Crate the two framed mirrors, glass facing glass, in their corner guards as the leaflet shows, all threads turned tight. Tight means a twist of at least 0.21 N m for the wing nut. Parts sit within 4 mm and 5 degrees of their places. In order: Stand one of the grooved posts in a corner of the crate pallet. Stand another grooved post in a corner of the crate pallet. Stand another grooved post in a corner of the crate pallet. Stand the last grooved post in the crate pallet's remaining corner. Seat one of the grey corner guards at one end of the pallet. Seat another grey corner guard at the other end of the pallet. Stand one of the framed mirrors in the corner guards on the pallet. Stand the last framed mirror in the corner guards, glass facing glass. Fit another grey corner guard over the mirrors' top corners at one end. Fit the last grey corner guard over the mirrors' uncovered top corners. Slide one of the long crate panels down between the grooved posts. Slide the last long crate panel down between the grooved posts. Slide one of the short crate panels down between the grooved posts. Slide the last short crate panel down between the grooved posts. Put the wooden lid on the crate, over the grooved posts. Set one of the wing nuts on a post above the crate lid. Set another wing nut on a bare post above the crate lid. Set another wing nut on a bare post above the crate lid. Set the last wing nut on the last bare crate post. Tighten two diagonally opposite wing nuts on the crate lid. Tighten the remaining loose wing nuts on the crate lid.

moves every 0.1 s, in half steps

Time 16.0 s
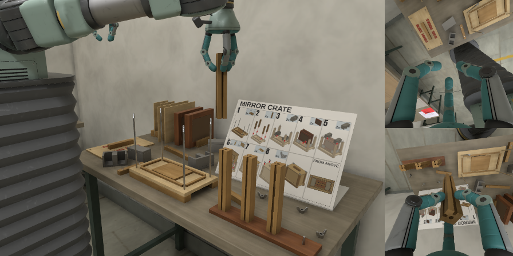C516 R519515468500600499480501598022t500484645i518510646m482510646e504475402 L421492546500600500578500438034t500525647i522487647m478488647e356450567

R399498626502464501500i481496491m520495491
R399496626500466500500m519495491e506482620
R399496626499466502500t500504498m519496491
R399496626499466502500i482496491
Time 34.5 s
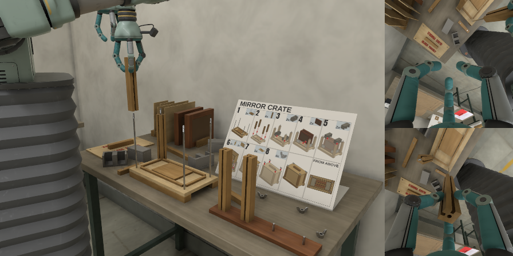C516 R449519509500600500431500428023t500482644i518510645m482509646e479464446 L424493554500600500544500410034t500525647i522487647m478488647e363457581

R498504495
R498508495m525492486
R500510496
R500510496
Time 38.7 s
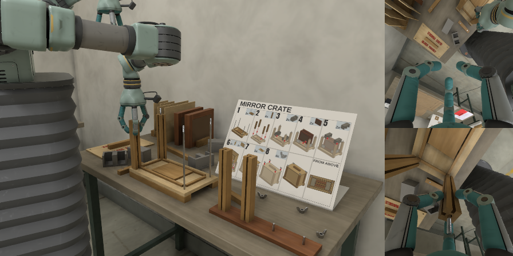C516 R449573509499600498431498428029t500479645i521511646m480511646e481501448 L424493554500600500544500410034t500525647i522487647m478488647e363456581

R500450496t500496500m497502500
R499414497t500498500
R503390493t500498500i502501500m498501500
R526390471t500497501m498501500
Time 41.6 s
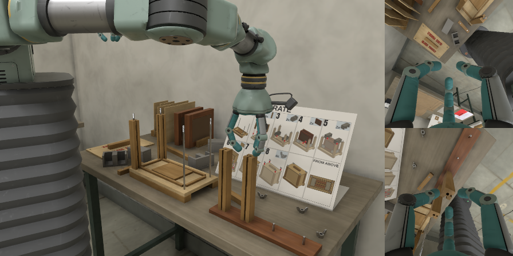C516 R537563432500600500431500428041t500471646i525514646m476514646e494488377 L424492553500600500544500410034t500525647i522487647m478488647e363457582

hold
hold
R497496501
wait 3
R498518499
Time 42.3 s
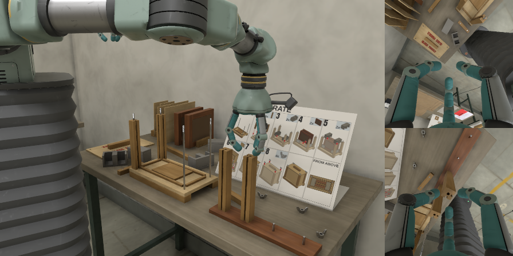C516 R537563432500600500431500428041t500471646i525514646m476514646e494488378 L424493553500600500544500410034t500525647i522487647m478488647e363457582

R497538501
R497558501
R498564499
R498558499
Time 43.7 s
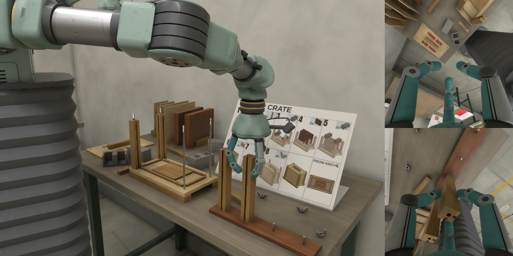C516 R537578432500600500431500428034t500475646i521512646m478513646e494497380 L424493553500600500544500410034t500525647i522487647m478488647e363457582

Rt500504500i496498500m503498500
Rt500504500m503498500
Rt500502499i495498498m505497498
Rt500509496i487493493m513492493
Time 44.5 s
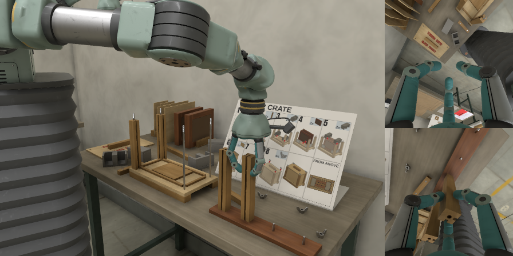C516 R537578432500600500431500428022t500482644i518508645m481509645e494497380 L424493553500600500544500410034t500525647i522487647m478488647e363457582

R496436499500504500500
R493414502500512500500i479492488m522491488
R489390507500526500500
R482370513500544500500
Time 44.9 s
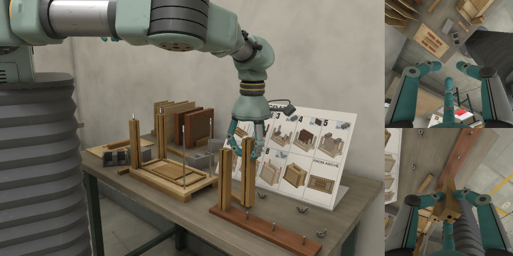C516 R537565433500600500426500433022t500482644i518508645m482509645e494489378 L424492553500600500544500410034t500525647i522487647m478488647e363457582

R477354515500558500500
R475348516500566500500
R475346516499566502500
R475346516499566502500i478493488
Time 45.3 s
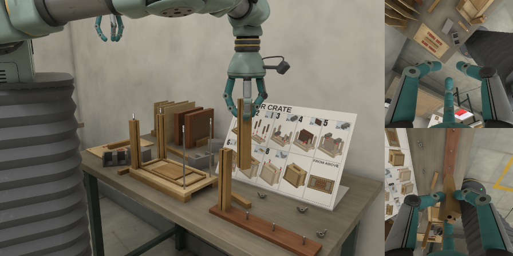C516 R533539436501600500407501465022t500482644i518508645m482509645e493476377 L424492553500600500544500410034t500525647i522487647m478488647e363457582

R465350525499570502500
R450360537500576500500
R427386556500578500500
R406420573500578500500i478493488m523492488
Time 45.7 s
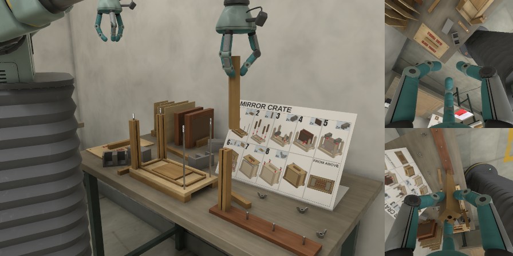C516 R526514442501600500400500509022t500483644i517508645m481509645e491463380 L424493553500600500544500410034t500525647i522487647m478488647e363457582

R388458586499574502500
R380488591499572502500
R383512588502568501500
R395530580502562501500
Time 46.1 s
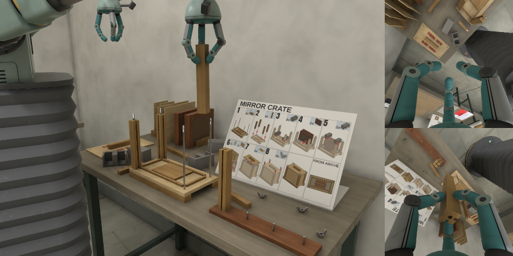C516 R506510458500600500414501551022t500483644i517508645m482509645e492462389 L424493554500600500544500410034t500525647i522487647m478488647e363457581

R419540561502548501500
R450544537501532503500
R475536516i477494488
R490522503500508500500
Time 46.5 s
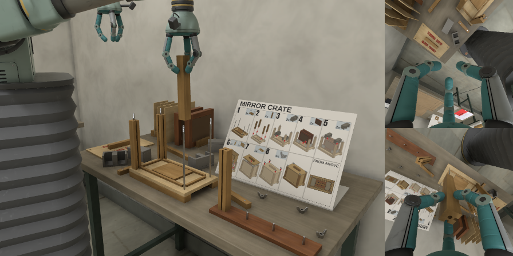C516 R495518467500600500428500569022t500483644i517508645m482509645e494468397 L424493554500600500544500410034t500525647i522487647m478488647e363457581

R496506499500502500500
Rt500510495m524492487
hold
R497498497
R497500497
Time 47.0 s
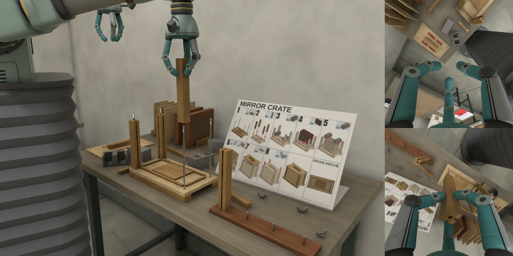C516 R494519467500600500428500570022t500483644i517509645m481509645e494469397 L424493554500600500544500410034t500525647i522487647m478488647e363457581

R494504498
R494508498
R494510498
R496510499i476493487m525492486
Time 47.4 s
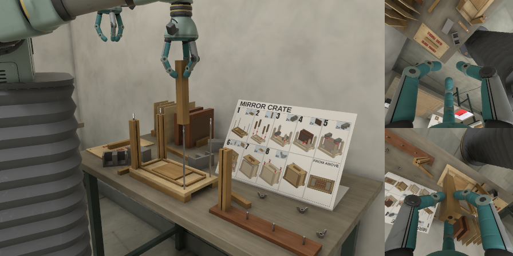C516 R494520467500600500428500570022t500483644i517509645m481509645e495470397 L424493554500600500544500410034t500525647i522487647m478488647e363457582

R497510497
R499510497
R499512497e504520501
R499510497
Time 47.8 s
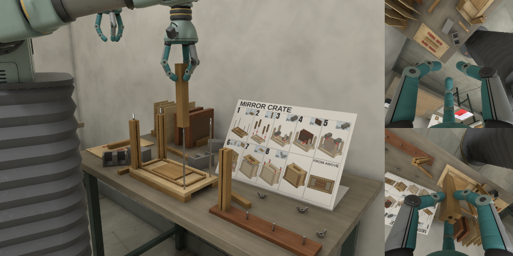C516 R494523467500600500428500570022t500483644i517509645m482510645e495472397 L424493554500600500544500410034t500525647i522487647m478488647e363457581

R497508497
Rt500509496m526493486
hold
hold
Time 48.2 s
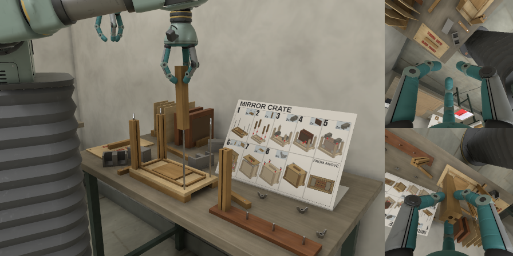C516 R494524467500600500428500570022t500483644i517509645m482510645e495474397 L424493554500600500544500410034t500525647i522487647m478488647e363457581

Ri476494488m525493486
hold
R500498496t500508496i476494487
Ri475493486
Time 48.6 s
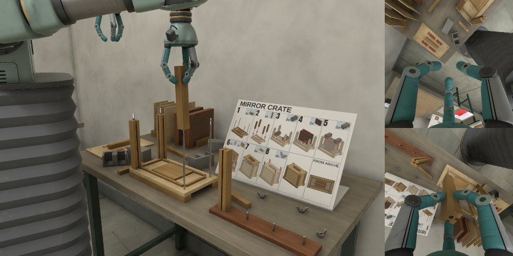C516 R494524467500600500428500570022t500483644i518509645m482510645e495474397 L424493554500600500544500410034t500525647i522487647m478488647e363457581

Rm525492486
Ri475494486
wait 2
R501514492506498502500t500507497i475494487
R505534487509494504500m525493486
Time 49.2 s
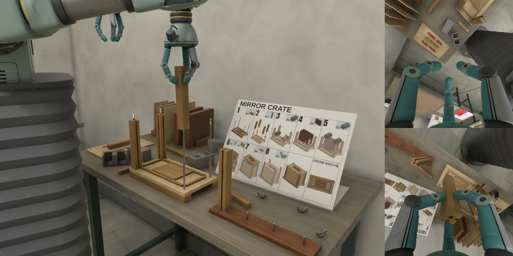C516 R494524467500600501428499570022t500483644i518509645m482510645e495474396 L424493554500600500544500410034t500525647i522487647m478488647e363457581

R505562487
R503582493
R500598496
R499606497i475495487
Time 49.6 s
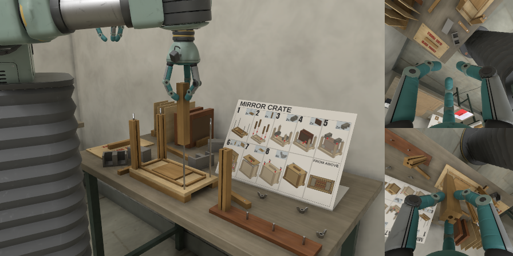C516 R495538465498600504427496568022t500483644i518509645m482510645e496484393 L424492553500600500544500410034t500525647i522487647m478488647e363457581

R498608499
R498608499
R497604497t500507497
R497600497
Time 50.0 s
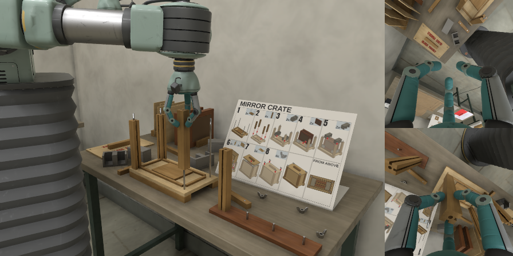C516 R495558466498600504427496568022t500483644i518509645m482510645e496497393 L424493554500600500544500410034t500525647i522487647m478488647e363457581

R499584497
R499564497i474495486
R499544497
R499530497t500506497
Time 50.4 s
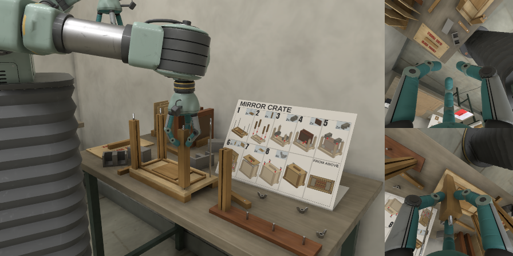C516 R495571466498600504427496568022t500483644i517509645m482510645e495505393 L424493554500600500544500410034t500525647i522487647m478488647e363457581

Ri475496487
R498504499
hold
hold
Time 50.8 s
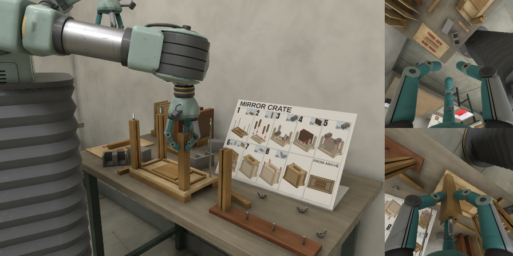C516 R495573466498600504427496568022t500483644i517510645m482510645e495506393 L424493554500600500544500410034t500525647i522487647m478488647e363457581

hold
Rt500504498i482493491m520495490
Rt500501499i493499497m507498497
Rt500499500i500501500m499500500
R499494497t500498500i501502500m498501500
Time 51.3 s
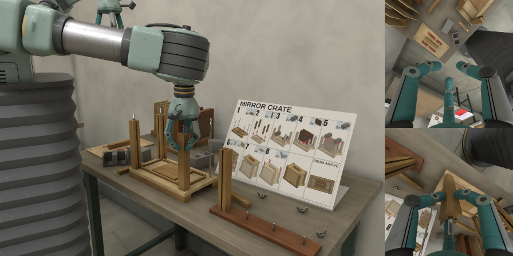C516 R495573466498600504427496568025t500482644i519510645m481511645e495506393 L424493554500600500544500410034t500525647i522487647m478488647e363457581

R499478497t500497500i502502500m498502500
R499454497t500496500i503502500m498502500
R499420497m498502500
R502400494t500497500
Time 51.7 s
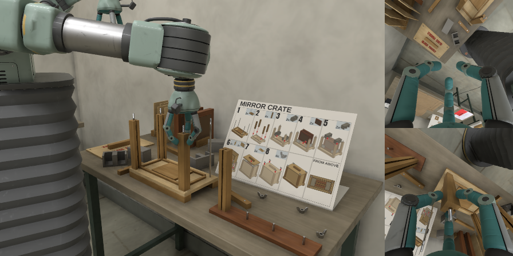C516 R495567466498600504427496568032t500478644i521512646m478513646e496502393 L424493554500600500544500410034t500525647i522487647m478488647e363457581

R526402478t500496501i502502500
R554424459498502499500t500496502i502502501m499501501
R586464436496502499500t500496502i502502501m499501501
R603502426496502499500t500497501m499501501
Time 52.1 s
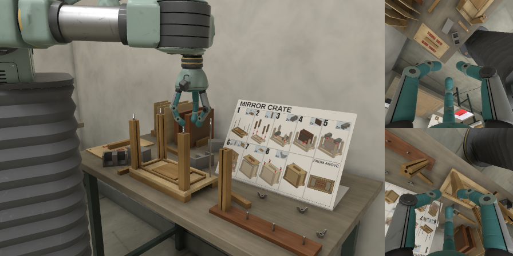C516 R503553460499600503427497568038t500474646i523514646m476514646e496493388 L423493554500600500544500410034t500525647i522487647m478488647e363457581

R606534425496502499500m499500500
R594550433496502499500i501500500m499500500
R569550449496502499500
R546538464497502497500
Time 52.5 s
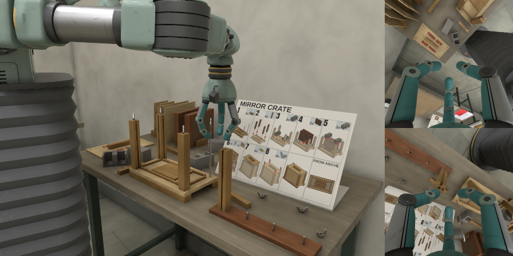C516 R520560448499600501428499569040t500472646i524514646m475514646e495495382 L424493553500600500544500410034t500525647i522487647m478488647e363457581

R522522481
hold
hold
hold
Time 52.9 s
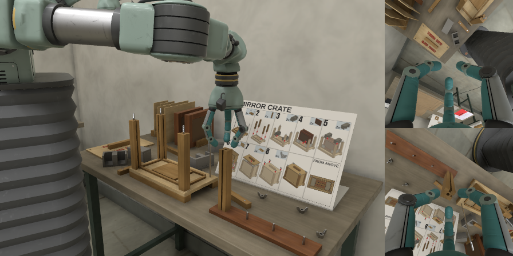C516 R523563446500600500428500570040t500472646i525514646m475514646e495496381 L424492553500600500544500410034t500525647i522487647m478488647e363457581

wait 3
R498498499
hold
hold
R498516499
R498538499
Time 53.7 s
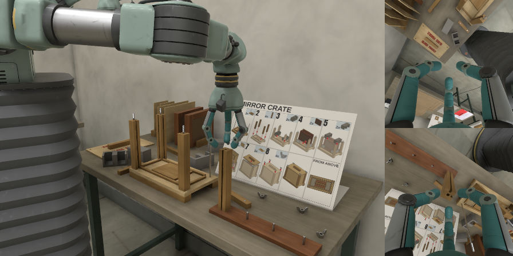C516 R523565446500600500428500570040t500472646i525514646m475514646e495497381 L424493553500600500544500410034t500525647i522487647m478488647e363457581

R498558499
R498564499
R498558499
R499544497
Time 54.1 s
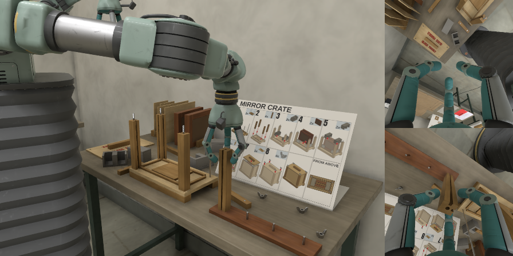C516 R523576446500600500428500570040t500472646i525514646m475514646e494503383 L424493553500600500544500410034t500525647i522487647m478488647e363457581

R499524497
hold
hold
hold
Rt500503500i497498500m504498500
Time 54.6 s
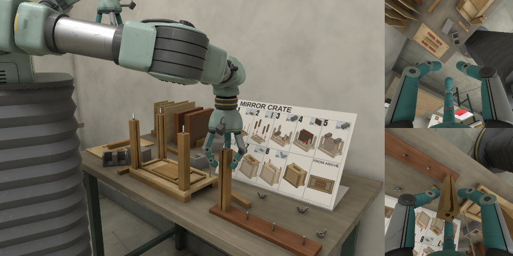C516 R523578446500600500428500570040t500472646i525514646m475514646e494505383 L424493553500600500544500410034t500525647i522487647m478488647e363457581

Rt500504500i496498500
Ri496498500m504498500
Rt500504500i496498500m504498500
Rt500504500i496498500m504498500
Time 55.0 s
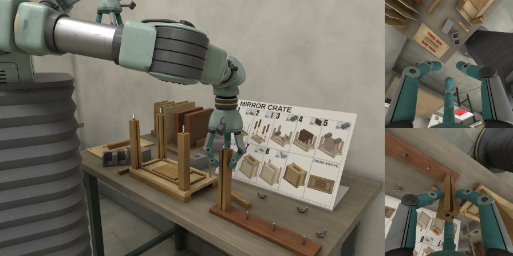C516 R523578446500600500428500570031t500477646i520512647m480512647e494505383 L424493553500600500544500410034t500525647i522487647m478488647e363457581

Rt500501500i497498499m503498499
Rt500506497i490494495m510494495
Rt500513493i481489489m519489489
R498494499t500518491i477488486m523488486
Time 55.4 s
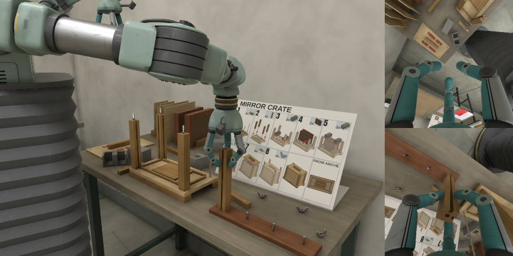C516 R523578446500600500428500570025t500480645i518509645m482509645e494505383 L424493553500600500544500410034t500525647i522487647m478488647e363457581

R498478499t500516492i478489487m522489487
R498456499t500513494i478491488
R497432501t500511495m522491488
R495414507
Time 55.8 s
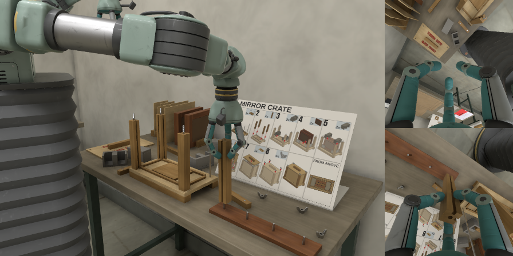C516 R523570447500600500428500570022t500483644i518508645m482508645e494502382 L424493553500600500544500410034t500525647i522487647m478488647e363457581

R492392521i478492488m523491488
R492376533
R491366541
R490362543
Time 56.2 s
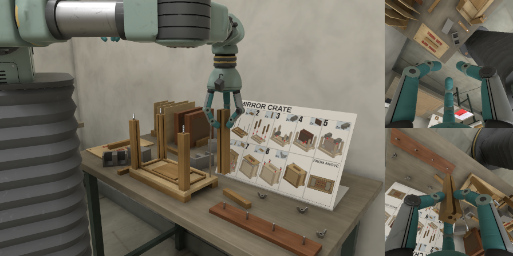C516 R522549452501600500428500570022t500483644i518508645m482508645e496490385 L424493553500600500544500410034t500525647i522487647m478488647e363457581

R487362544
R489362547i477493488m523492487
R485368556
R485380569
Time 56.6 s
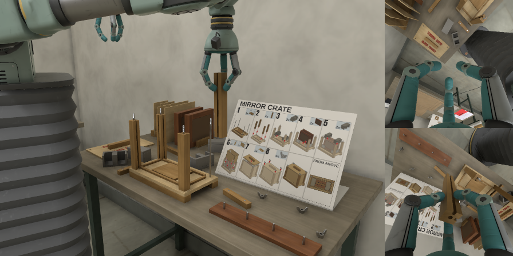C516 R521526462500600500428500570022t500483644i518509645m482508645e495475394 L424493553500600500544500410034t500525647i522487647m478488647e363457581

R480408593
R476438613m524493487
R475468621
R476488613
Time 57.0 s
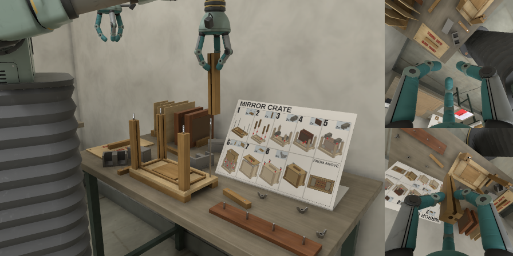C516 R517515481500600500428500569022t500483644i518509645m482509645e493467413 L424493554500600500544500410034t500525647i522487647m478488647e363457581

R484508577t500510495i476493487
R490522539
R495522507
Rt500509496i475493487m525492486
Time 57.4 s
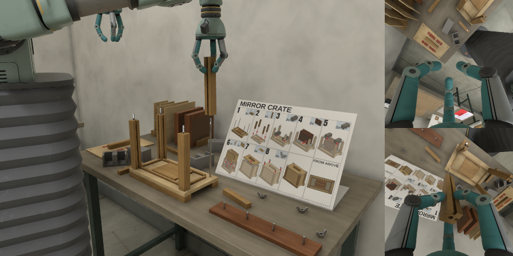C516 R515519489500600500428500570022t500483644i518509645m482509645e491468423 L424493554500600500544500410034t500525647i522487647m478488647e363457581

hold
hold
hold
Rm525493486
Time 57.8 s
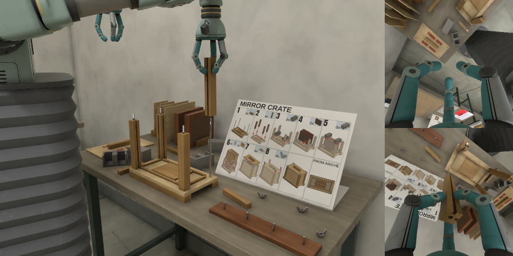C516 R515519489500600500428500570022t500483644i518509645m482509645e491469423 L424493554500600500544500410034t500525647i522487647m478488647e363457581

R499502497
R499506497
R499510497t500508496i474494486
R497510497
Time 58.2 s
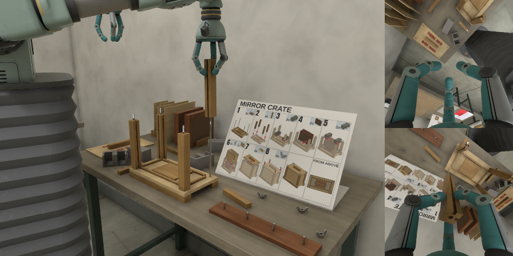C516 R515520490500600500428500570022t500483644i518509645m482509645e491469423 L424493554500600500544500410034t500525647i522487647m478488647e363457581

R497510497
R497510497i475494487m525494487
R499512497
R500512496
